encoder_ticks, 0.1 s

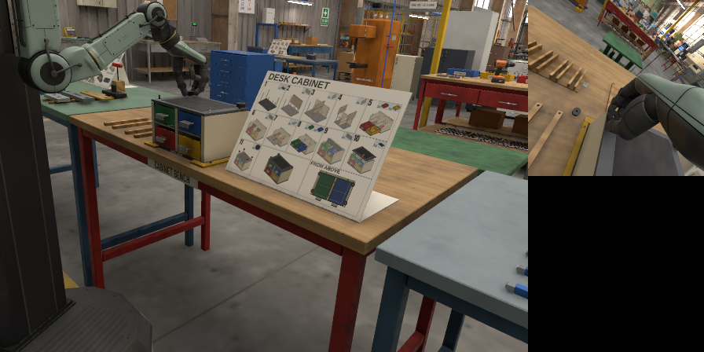R joints -62 -7 129 -6 -83 8, 283 383 1028, 3 4 -100, 60 80 5, 17, tips 19 37 148, 32 73 150, 8 73 149, -13 49 75. Torso joints 793. Base. Camera 885 -851 1233, -24 91 -34, 96 28 6
1339,1973,3518,1983,1101,2135,17,19,37,148,32,73,150,8,73,149,-13,49,75,793,0,0,2048

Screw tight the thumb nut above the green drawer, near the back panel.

1339,1973,3517,1983,1102,2135,2,24,76,132,27,52,142,7,55,140,-13,49,72,793,0,0,2048
